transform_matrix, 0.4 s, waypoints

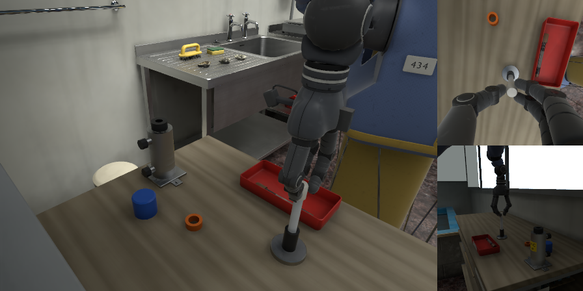R 613 -251 171, 0 0 -100, -96 26 0, 14, tips 0 -19 177, 15 18 178, -15 18 178. Base. Camera 1025 -231 474, -79 -34 -51, -41 91 2
matrix: -0.265 -0.964 -0.003 0.613 -0.964 0.265 0.001 -0.251 -0.001 0.003 -1.000 0.171; gripper: 0.014; thumb: 0.000 -0.019 0.177; index: 0.015 0.018 0.178; middle: -0.015 0.018 0.178
base: 0.000 0.000 0.000

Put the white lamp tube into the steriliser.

matrix: -0.273 -0.962 -0.005 0.613 -0.962 0.273 0.003 -0.251 -0.001 0.005 -1.000 0.177; gripper: 0.000; thumb: 0.000 -0.010 0.173; index: 0.015 0.011 0.176; middle: -0.015 0.011 0.176
